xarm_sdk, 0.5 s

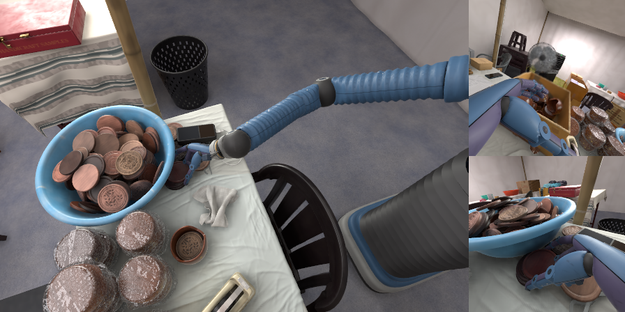R 972 -422 22, 69 28 -67, 36 -93 -3, 44, tips 20 10 148, 23 108 143, 6 31 68, -9 28 62. L 796 183 339, 65 -65 -38, -72 -69 -5, 116, tips 15 27 139, 23 -111 142, 6 -111 142, -11 -111 137. Camera 891 -9 785, -12 -48 -87, -95 32 -4
right.set_servo_cartesian([972.0, -421.6, 22.1, -177.8, -47.9, 19.4])
right.set_gripper_position(322)
right.move_thumb(19.9, 10.2, 147.9)
right.move_index(23.5, 107.6, 143.1)
right.move_middle(5.8, 30.7, 67.6)
right.move_ring(-9.0, 28.4, 61.7)
left.set_servo_cartesian([796.0, 182.5, 339.4, -172.0, -67.1, -53.8])
left.set_gripper_position(850)
left.move_thumb(15.1, 26.8, 138.8)
left.move_index(23.1, -110.9, 142.2)
left.move_middle(6.0, -110.8, 142.1)
left.move_ring(-10.5, -111.5, 137.5)

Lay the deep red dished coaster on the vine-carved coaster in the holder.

right.set_servo_cartesian([968.4, -421.4, 23.0, -177.8, -47.9, 19.5])
right.set_gripper_position(211)
right.move_thumb(19.9, 14.9, 148.8)
right.move_index(24.1, 103.5, 143.8)
right.move_middle(5.8, 30.6, 67.9)
right.move_ring(-9.0, 28.5, 61.7)
left.set_servo_cartesian([795.9, 182.8, 339.4, -172.0, -67.2, -53.8])
